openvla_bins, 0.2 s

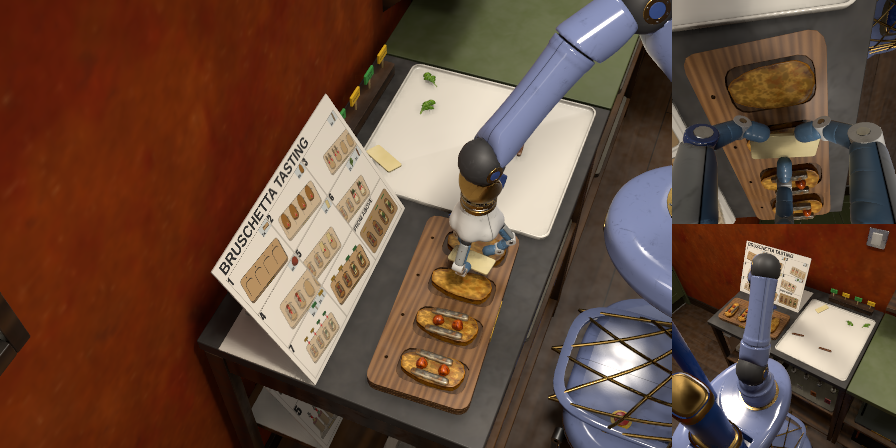R 247 56 1511, 8 61 79, 48 67 -57, 37, tips 0 -25 132, 20 9 131, -27 16 134. Base. Camera 1309, -7 -62 -78

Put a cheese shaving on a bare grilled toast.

118 149 131 127 118 114 39 128 128 128 128 128 128 128 128 128 128 128 128
